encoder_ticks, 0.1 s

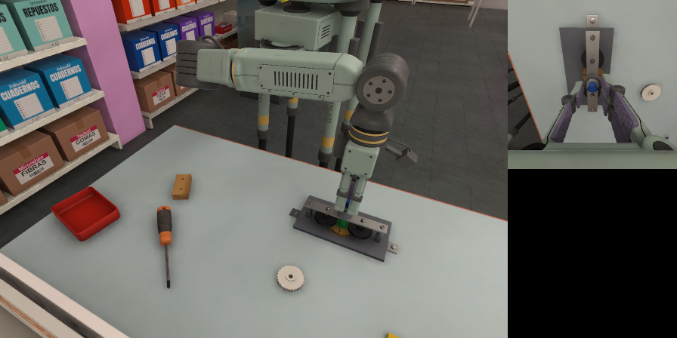R joints 7 111 -80 103 -67 95 1, 541 352 96, 0 0 -100, 99 13 0, 29. Torso joints 598. Base. Camera 1002 440 520, -64 -45 -63, -57 82 0
2128,3310,1138,3219,1280,3124,2061,29,598,0,0,2048

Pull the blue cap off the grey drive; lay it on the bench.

2128,3311,1137,3221,1278,3123,2062,0,598,0,0,2048
